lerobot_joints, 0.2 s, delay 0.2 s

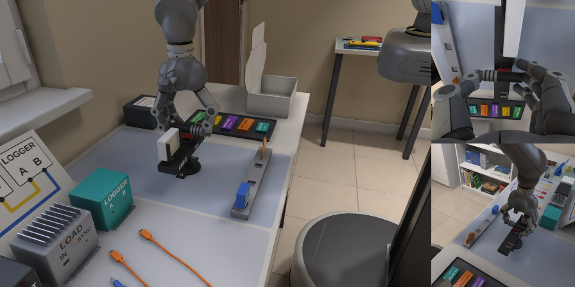R joints -37 50 4 84 -18 56 16, 546 398 130, -2 -1 -100, 98 18 -2, 77, tips 0 -53 176, 30 34 177, 0 48 179, -30 35 177. Torso joints 803. Base. Camera 144 963 477, 43 -75 -50, -87 -49 -1
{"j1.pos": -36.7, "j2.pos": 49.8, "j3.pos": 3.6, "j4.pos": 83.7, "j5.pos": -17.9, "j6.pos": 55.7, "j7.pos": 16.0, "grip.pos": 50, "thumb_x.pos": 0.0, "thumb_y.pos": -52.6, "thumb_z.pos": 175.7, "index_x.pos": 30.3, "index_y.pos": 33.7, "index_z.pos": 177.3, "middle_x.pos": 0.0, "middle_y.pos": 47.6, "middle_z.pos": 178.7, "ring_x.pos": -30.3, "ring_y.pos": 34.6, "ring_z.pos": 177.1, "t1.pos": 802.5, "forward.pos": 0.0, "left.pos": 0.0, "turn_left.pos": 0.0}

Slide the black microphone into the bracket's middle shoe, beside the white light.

{"j1.pos": -36.3, "j2.pos": 50.8, "j3.pos": 3.6, "j4.pos": 81.7, "j5.pos": -18.2, "j6.pos": 56.8, "j7.pos": 15.2, "grip.pos": 41, "thumb_x.pos": 0.0, "thumb_y.pos": -42.4, "thumb_z.pos": 174.8, "index_x.pos": 30.3, "index_y.pos": 33.5, "index_z.pos": 177.3, "middle_x.pos": 0.0, "middle_y.pos": 32.3, "middle_z.pos": 176.7, "ring_x.pos": -30.3, "ring_y.pos": 34.3, "ring_z.pos": 177.1, "t1.pos": 802.5, "forward.pos": -0.2, "left.pos": 0.0, "turn_left.pos": 0.0}
